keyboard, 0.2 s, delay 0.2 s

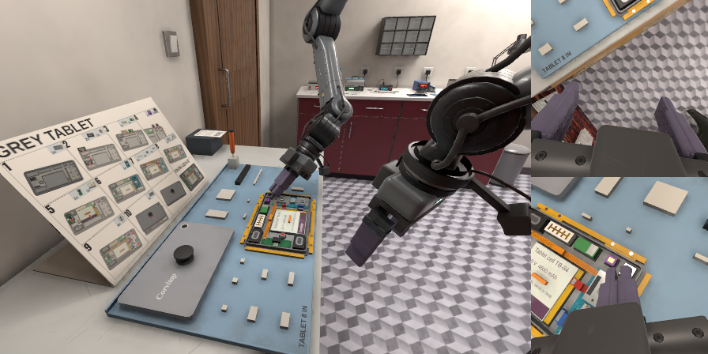R 26 357 595, -63 70 -33, -47 0 88, 4. L 167 257 285, -16 96 23, 82 0 58, 94. Base. Camera 395, -1 47 88, 100 1 0

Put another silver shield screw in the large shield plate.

R> z5
